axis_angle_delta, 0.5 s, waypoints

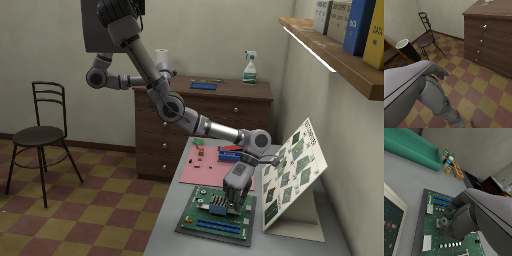R 432 -443 61, 0 1 -100, -74 -67 0, 13, tips 15 27 124, 22 66 126, 5 44 73, -11 40 65, -27 38 58. L 219 359 139, 39 3 -92, 69 -67 27, 96, tips 15 12 123, 26 -105 124, 5 -106 125, -16 -106 122, -40 -102 103. Base. Camera 143 -1356 713, 12 92 -38, 99 -11 4

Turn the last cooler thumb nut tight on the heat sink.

right position: -0.1 -0.3 0.6; rotation: 0.00 0.00 1.00 62.1; gripper: 1.2; thumb: 0.0 0.0 0.0; index: 0.0 0.0 0.0; middle: 0.0 0.0 0.1; ring: 0.0 0.0 0.0; little: 0.0 0.0 0.1
left position: 0.0 0.0 0.0
